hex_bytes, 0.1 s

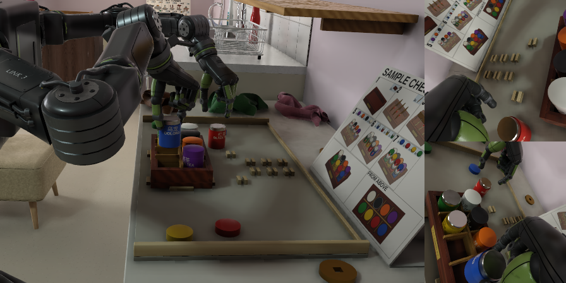R -69 282 944, 0 100 -1, 64 1 77, 25, tips 15 19 124, 15 73 125, 6 45 62, -10 43 56, -22 42 51. L 30 318 1187, -1 100 0, -78 -1 62, 37, tips 15 -11 124, 15 -82 126, 7 -44 74, -10 -40 66, -21 -39 59. Base. Camera 1208, 2 32 95, 100 -6 0

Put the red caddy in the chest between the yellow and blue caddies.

800800800800800800E588008008008008008008008008008008008008008008007E68038048008008009D4800800800800800800800800800800800800800800800800800800
